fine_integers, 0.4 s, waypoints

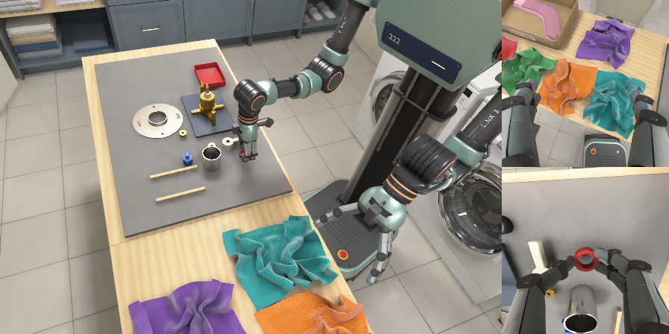R 485 -229 55, 0 0 -100, 30 95 0, 25, tips 0 -22 145, 12 20 146, -12 20 147. L 603 239 279, 58 0 -82, 0 -100 0, 126, tips 0 75 145, 12 -74 147, -12 -74 147. Base. Camera 994 346 933, -43 -46 -78, -78 62 7
48528,-22904,5546,4743,31046,-42,2532,0,-2223,14483,1151,1991,14630,-1152,2047,14656,60277,23947,27889,-29921,-9,-9543,12610,0,7514,14544,1152,-7409,14653,-1151,-7409,14653,0,0,0

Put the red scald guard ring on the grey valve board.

48348,-22297,3063,4723,31058,-47,1067,0,292,13372,1151,-93,13841,-1152,-138,13770,60290,23925,27894,-29933,0,-9411,12610,0,7516,14543,1151,-7410,14652,-1152,-7410,14652,18,2,-4
